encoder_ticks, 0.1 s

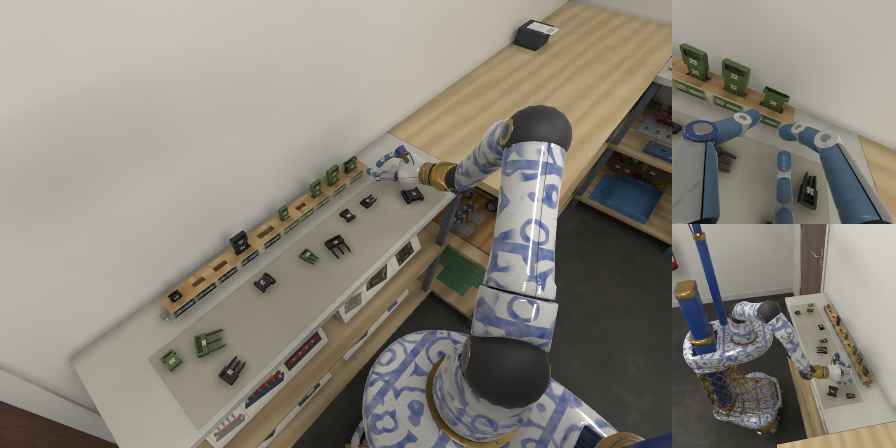R joints 62 53 10 99 106 50 -56, 571 -376 84, 94 4 -35, 0 -99 -13, 38, tips 0 -39 146, 2 1 143, -34 20 147. Torso joints 508. Base. Camera 101 283 793, 45 -45 -77, -73 -69 -2
2758,2657,2166,3173,3252,2621,1406,38,0,-39,146,2,1,143,-34,20,147,508,0,0,2048

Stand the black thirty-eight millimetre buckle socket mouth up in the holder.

2772,2645,2149,3153,3146,2611,1649,38,0,-39,147,2,2,143,-34,20,147,508,0,0,2048
